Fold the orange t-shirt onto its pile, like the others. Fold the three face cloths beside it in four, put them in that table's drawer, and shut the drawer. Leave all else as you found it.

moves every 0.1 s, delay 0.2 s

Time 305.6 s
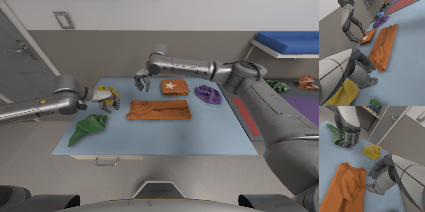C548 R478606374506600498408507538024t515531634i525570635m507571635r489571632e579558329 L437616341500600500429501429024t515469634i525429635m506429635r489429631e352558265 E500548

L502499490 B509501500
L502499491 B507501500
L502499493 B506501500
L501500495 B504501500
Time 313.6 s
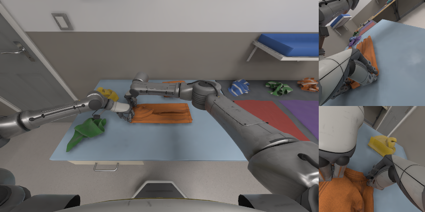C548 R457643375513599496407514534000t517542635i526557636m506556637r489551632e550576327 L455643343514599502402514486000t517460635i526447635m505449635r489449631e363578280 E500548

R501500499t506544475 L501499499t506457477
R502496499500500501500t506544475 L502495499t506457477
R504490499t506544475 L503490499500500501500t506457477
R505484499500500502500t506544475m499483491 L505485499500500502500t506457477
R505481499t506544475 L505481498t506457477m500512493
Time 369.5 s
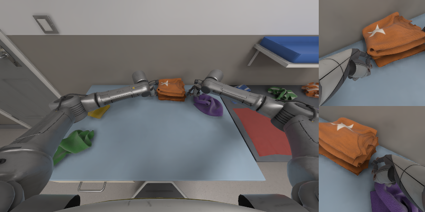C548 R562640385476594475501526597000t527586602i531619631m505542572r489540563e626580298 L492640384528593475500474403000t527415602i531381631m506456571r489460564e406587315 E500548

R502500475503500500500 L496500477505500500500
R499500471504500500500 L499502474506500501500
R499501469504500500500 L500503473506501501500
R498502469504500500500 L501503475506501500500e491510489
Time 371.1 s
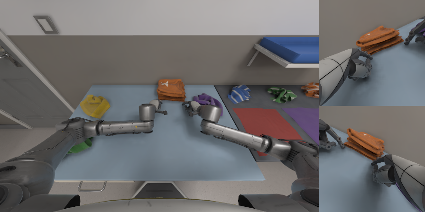C548 R548647360476595517500482598000t527586602i532619631m505542572r489540563e631605272 L503648364523595519500519402000t527415602i531382631m506456571r489460564e406609302 E500548

hold
hold
R499499500 L500499500
R499499502 L500499502
R499499504 L500499503
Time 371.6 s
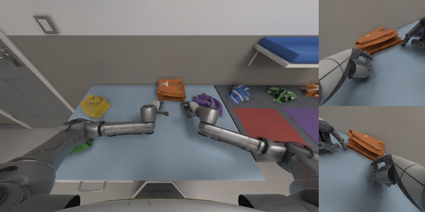C548 R546648360476595520500479598000t527586602i532619631m505542572r489540563e630607272 L504648364524595521500521402000t527415602i531382631m506456571r489460564e407610302 E500548

R499499505 L499499504
R499499505 L499499504
R500499504 L499499504
R500499504 L500499504
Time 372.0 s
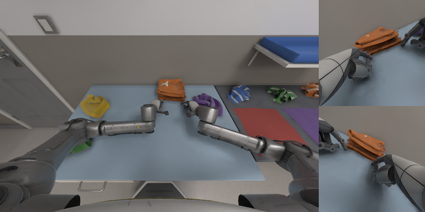C548 R546648362476595520500479598000t527586602i532619631m505542572r489540563e629607273 L504648366524595521500521402000t527415602i531382631m506456571r489460564e407610303 E500548

R499499505 L500499504
R499499505 L500499504
R499499505 L500499504e500495504
R500498505 L499499504e500495504
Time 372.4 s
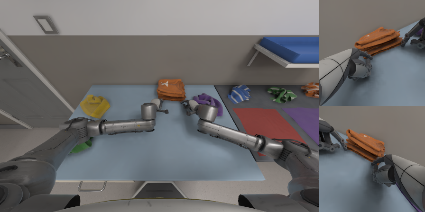C548 R546648364476595520500480598000t527586602i532619631m505542572r489540563e629607274 L504648368524595521500521402000t527415602i531382631m506456571r489460564e408609303 E500548

R500498505 L499499504500501500500i500499500
R499499505 L499499504
R499499505 L500499504i500498499
R499499505i499500500 L500499504
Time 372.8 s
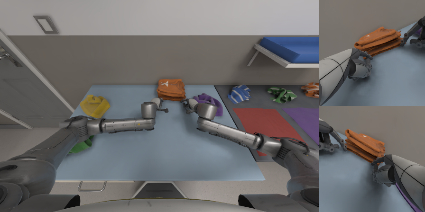C548 R546648367476595520500479598000t527586602i532619631m505542572r489540563e628607276 L504648370524595520499521402000t527415602i531382632m506456571r489460564e408608305 E500548

R499499505 L500499504
R499499505 L499499504
R499499505 L499499504
R499499505 L500499504
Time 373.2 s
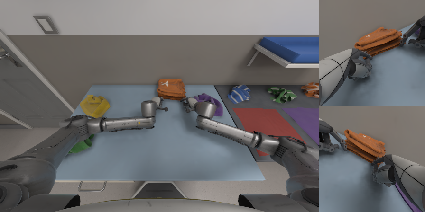C548 R546648369476595520500480598000t527586602i531618631m505542572r489540563e627607277 L504648372524595520499521402000t527415602i531382631m506456571r489460564e409607305 E500548

R499499505 L500499504
R500499504 L500499504
R500499503 L500499503
R499499501501500500500i501501500
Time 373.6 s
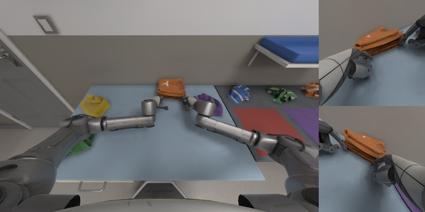C548 R546648372476595520500479598000t527586602i530618631m505542572r489540563e626607279 L504648374524595520499521402000t527415602i531381631m506456571r489460564e409607306 E500548

R499499500
Ri501502500
Li500499500
R500499499499500500500 L499499499499500499500
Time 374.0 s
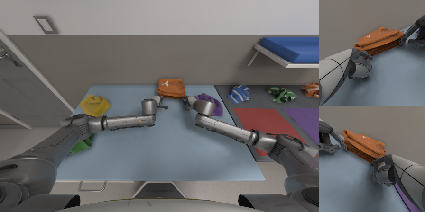C548 R546648373476595521500479598000t527586602i531618631m505542572r489540563e626607279 L505648375524595520499521402000t527415602i531381631m506456571r489460564e410607306 E500548

R504497495497500501500i500503499 L496497496497500499500
R509495490495500501500 L492495493495499499500i500501500
R514493488492500501500i500500499e516478501 L488493491492499498500i500501500
R519492490490500501500i500499500 L485493492490500497500
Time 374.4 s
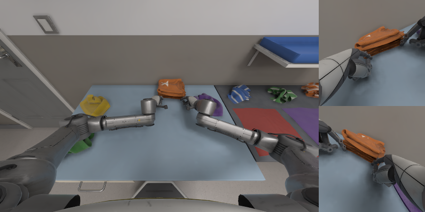C548 R548647371475595517500483598000t527586602i531621631m505542572r489540563e628604278 L503648373525595516500517401000t527415602i531381631m506456571r489460564e408606306 E500548

R524491497488500502500i500498500 L481492497490500497500
R527490503487500502500 L477492503490500497500e481480503
R527489507487500502500 L477492506490500498500
R523490510488500502500 L479492509490500498500
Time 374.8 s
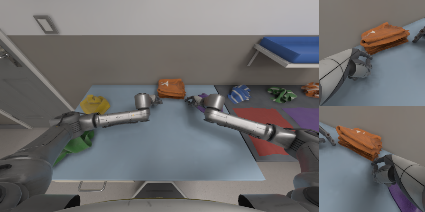C548 R556645368472596503501497600000t527586602i531619631m505542572r489540563e634595279 L497645371529596505501505400000t527415602i531382631m506456571r489460564e403603306 E500548

R514492513490500501500 L487493512491500497500
R506495517492500501500 L494495515492500498500
R501496524494500501500 L498495521493500499500
R500496529496500500500 L500496524493500499500
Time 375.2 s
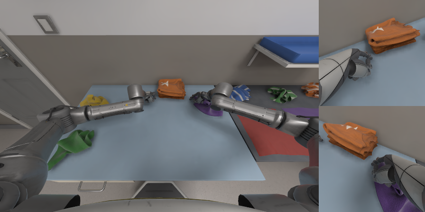C548 R564642374470594486500514599000t527586602i531618631m505542572r489540563e636582285 L490642376532594490501489401000t527415602i531381631m506456571r489460564e398593308 E500548

R498497528496500500500 L502496523494500498500
R497498523497500500500 L503497520495500498500
R493500514 L507499513
R491501507 L510500506
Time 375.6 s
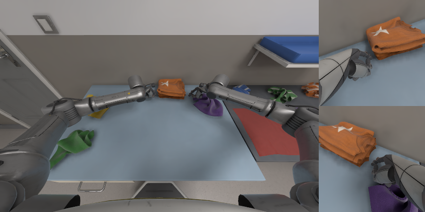C548 R564641385469593480500521598000t527586602i531618631m505542572r489540563e629580294 L491641385535592481500479402000t527415602i531381631m506456571r489460564e403589313 E500548

R493500502 L506501501
hold
R498499499500500500500 L499499499
hold
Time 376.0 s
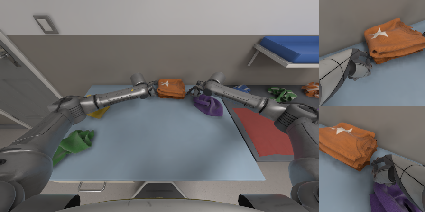C548 R562641387469593480500521598000t527586602i531618631m505542572r489540563e627581297 L494642387535592480500479402000t527415602i531381631m506456571r489460564e406589315 E500548

R499499499
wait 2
R498499499 L501499499
R497499499 L502499499
L502499499
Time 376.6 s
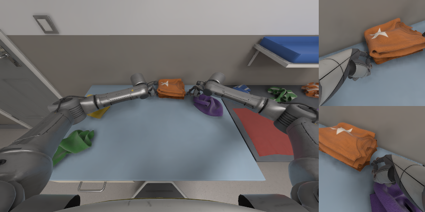C548 R561641387469593480500521598000t527586602i531618631m505542572r489540563e626582297 L494642388535592481500479402000t527415602i531381631m506456571r489460564e407589315 E500548

R498499498500500500500
R499499494 L500499495
R499499491 L500499490i502500500
R499499489i502500501 L500499488e496499499
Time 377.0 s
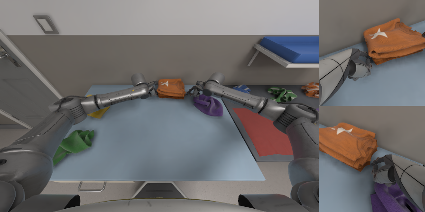C548 R561641386469593480500521598000t527586602i530619631m505542572r489540563e627582296 L495642387535592481500479402000t527415602i530381631m506456571r489460564e407589315 E500548

R499499488i502499501e504497497 L500499488
R499499488 L500499488i502501501
R499499488i502500500 L500499488
R499499488i502500500 L500499488i503501501
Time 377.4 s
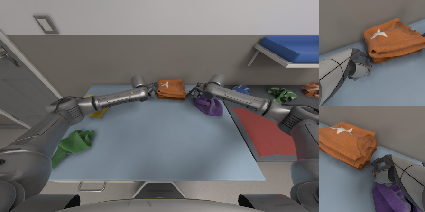C548 R561641382469593481501521598000t527586602i531620631m505542572r489540563e629581295 L495642383535592481501479402000t527415602i530381631m506456571r489460564e405589314 E500548

R499499489 L500499488i503501500
R499499489i503500500 L500499488i503501500
R498499489 L500499488
R498499488 L500499488
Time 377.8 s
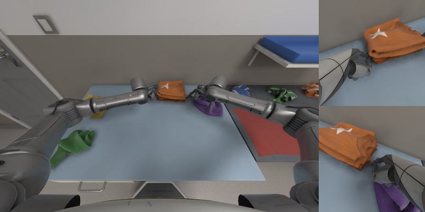C548 R561642377469593480501521598000t527586602i531621631m505542572r489540563e632581291 L495642378535592481501479402000t527415602i531381631m506456571r489460564e402591312 E500548

R499499488i503499500 L501499488
R499499489 L501499488i503501500
R499499489i503498500 L501499488
R498499488i503498500 L500499489
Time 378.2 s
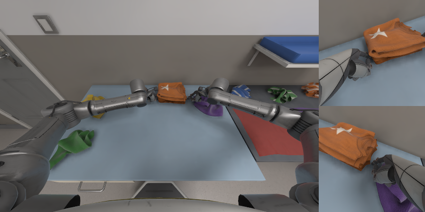C548 R561642373469593481501521598000t527586602i531621631m505542572r489540563e634581289 L495642373535592481501479402000t527415602i531381631m506456571r489460564e400592311 E500548

R498499489i503497500 L500499489
R499499493i503496501 L500499492
R499499497 Li504500500
Ri502497501 L501499499
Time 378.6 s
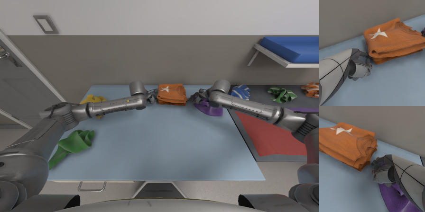C548 R561642370469593481501521598000t527586602i531618631m505542572r489540563e635581286 L495642370535592481501479402000t527415602i531382631m506456571r489460564e399593309 E500548

hold
Ri502499500
R499498499 L500498499
R502494498 L494497498
R505489497 L487495497500502500500
R508482496500499498500 L484491497501502501500i501500499
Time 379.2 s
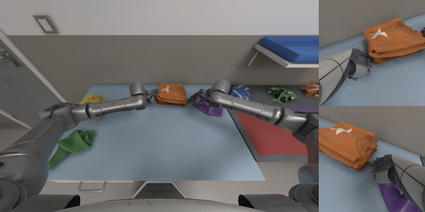C548 R561641369469593480501521598000t527586602i531617631m505542572r489540563e636581286 L494642369535592481501479402000t527415602i531381631m506456571r489460564e399593309 E500548

R508476496501498496500i499502500 L485485497502501503500i498500500
R507472496502498495500 L490477496503501505500i497500500e494483505
R506472496501498494500i498502500 L494472496505501507500e497480508
R505471496501499493500 L498471496505501507500e501481509
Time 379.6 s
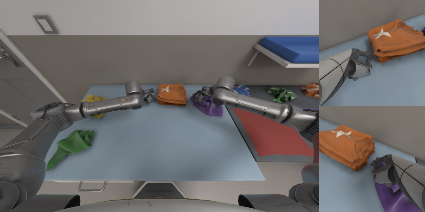C548 R565633368472594481499520598000t527586602i532617631m505542572r489540563e639574285 L489637368532593482500481402000t527415602i533381631m506456571r489460564e393588308 E500548

R506471496502499492500 L499472496505501507500
R509473495503498493500 L503477496505501507500
R512475494503496495500 L508482497506501507500
R516478493503496495500 L515486497506501507500
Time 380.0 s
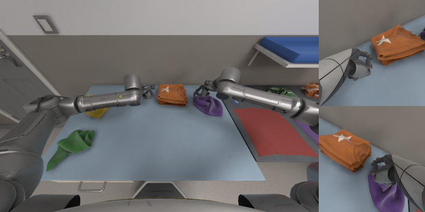C548 R567623367481597483500518598000t527586602i531619631m505542572r489540563e640568286 L487627367523597488500488401000t527415602i531382631m506456571r489460564e393582311 E500548

R518479492504496495500 L518488497505501507500
R520481492504497496500 L518492497504501506500
R522484492504497496500 L516498497503500505500
R524488492504497496500 L512505498502500503500
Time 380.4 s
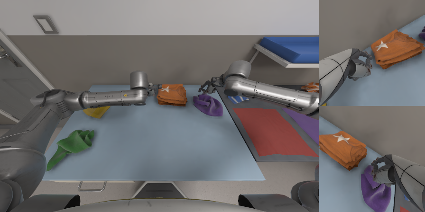C548 R574614365489599487496513599000t527586602i531619631m505542572r489540563e644561281 L492621367513599496499496400000t527415602i531382631m506456571r489460564e400579316 E500548

R524489492504497496500e510482481 L510510498
R523490492504498496500e509484481 L506516497e506508500
R521491493505498497500 L503519497
R516494494505499497500m500500498 L500518497
